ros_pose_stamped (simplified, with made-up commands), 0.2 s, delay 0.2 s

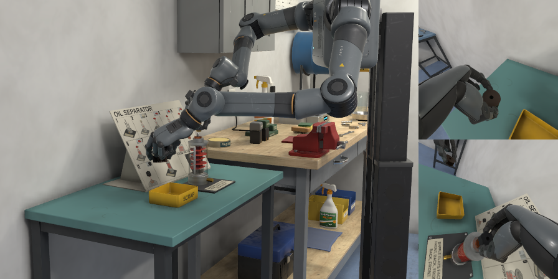R 543 -27 211, 0 0 -100, 91 42 0, 27, tips 17 23 123, 25 67 125, 6 66 124, -14 43 56. L 635 322 174, 22 -45 -86, -85 -53 6, 21, tips 17 -21 123, 26 -72 125, 6 -45 63, -14 -43 56. Base. Camera 445 1897 502, 3 -98 -17, -100 -3 0
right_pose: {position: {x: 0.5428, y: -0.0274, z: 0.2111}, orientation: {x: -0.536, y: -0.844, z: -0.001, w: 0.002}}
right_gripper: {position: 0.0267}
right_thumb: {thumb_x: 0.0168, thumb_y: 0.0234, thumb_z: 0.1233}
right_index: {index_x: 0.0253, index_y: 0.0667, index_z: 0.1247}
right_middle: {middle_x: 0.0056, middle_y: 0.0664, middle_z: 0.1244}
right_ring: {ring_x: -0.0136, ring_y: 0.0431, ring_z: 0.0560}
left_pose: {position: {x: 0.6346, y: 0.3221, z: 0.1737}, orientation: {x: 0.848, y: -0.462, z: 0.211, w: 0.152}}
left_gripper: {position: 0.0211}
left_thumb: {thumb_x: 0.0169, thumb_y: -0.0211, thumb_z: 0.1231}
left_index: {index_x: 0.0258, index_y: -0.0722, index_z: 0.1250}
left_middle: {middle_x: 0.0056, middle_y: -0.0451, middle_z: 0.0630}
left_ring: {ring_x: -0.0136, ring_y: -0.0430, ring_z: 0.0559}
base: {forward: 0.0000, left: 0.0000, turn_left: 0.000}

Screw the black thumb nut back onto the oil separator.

right_pose: {position: {x: 0.5447, y: -0.0292, z: 0.2107}, orientation: {x: -0.537, y: -0.843, z: -0.002, w: 0.001}}
right_gripper: {position: 0.0117}
right_thumb: {thumb_x: 0.0178, thumb_y: 0.0369, thumb_z: 0.1199}
right_index: {index_x: 0.0244, index_y: 0.0582, index_z: 0.1226}
right_middle: {middle_x: 0.0056, middle_y: 0.0607, middle_z: 0.1224}
right_ring: {ring_x: -0.0134, ring_y: 0.0432, ring_z: 0.0560}
left_pose: {position: {x: 0.6341, y: 0.3225, z: 0.1741}, orientation: {x: 0.848, y: -0.462, z: 0.212, w: 0.152}}
left_gripper: {position: 0.0060}
left_thumb: {thumb_x: 0.0185, thumb_y: -0.0341, thumb_z: 0.1203}
left_index: {index_x: 0.0248, index_y: -0.0593, index_z: 0.1218}
left_middle: {middle_x: 0.0056, middle_y: -0.0452, middle_z: 0.0630}
left_ring: {ring_x: -0.0135, ring_y: -0.0430, ring_z: 0.0559}
